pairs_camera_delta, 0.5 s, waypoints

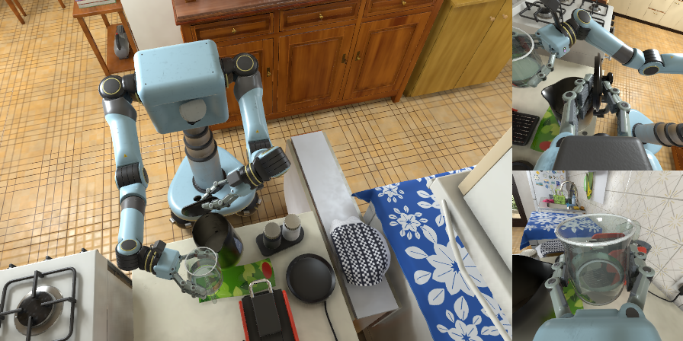R -120 276 918, 97 21 -9, -21 70 -68, 89. L -139 90 982, -82 49 28, -36 -84 41, 14. Camera 1948, -3 -55 -84

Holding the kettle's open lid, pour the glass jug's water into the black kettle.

R: position x=+5 y=-27 z=-8 rotation rx=-19.9 ry=+1.1 rz=-1.7 grip=-29 | L: position x=-9 y=+0 z=+13 rotation rx=+0.0 ry=+0.4 rz=+0.6 grip=-6
